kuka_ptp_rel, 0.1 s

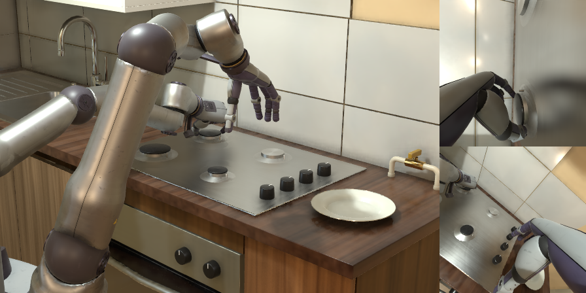R joints -24 14 98 -43 46 42, 538 -185 197, 0 0 -100, 100 0 0, 106, tips 16 -12 136, 28 115 137, 5 116 138, -18 116 134. L joints -7 66 52 -97 22 29, 861 203 26, 48 57 -67, -82 56 -11, 36, tips 17 -9 137, 26 -88 138, 5 -36 97, -11 -30 87. Camera -714 -1162 654, 73 61 -31, 65 -76 0

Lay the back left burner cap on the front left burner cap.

L: GRIP(19.6)
L: SET_middle({middle_x 0.0, middle_y 0.9, middle_z -1.6})
L: SET_ring({ring_x 0.0, ring_y -0.8, ring_z -1.2})
